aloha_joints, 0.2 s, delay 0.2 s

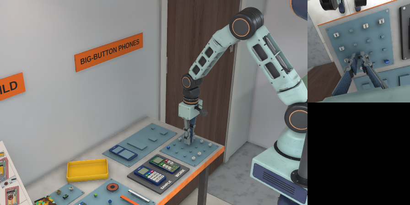R joints -21 34 -12 114 12 34 -8, 467 85 32, 0 0 -100, -16 99 0, 12. Torso joints 353. Base. Camera -467 1121 898, 67 -59 -44, -66 -75 0
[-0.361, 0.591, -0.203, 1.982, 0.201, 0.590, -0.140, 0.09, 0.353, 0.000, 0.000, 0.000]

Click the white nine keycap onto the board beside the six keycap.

[-0.370, 0.560, -0.212, 1.983, 0.191, 0.621, -0.129, 0.00, 0.353, 0.000, 0.000, 0.000]
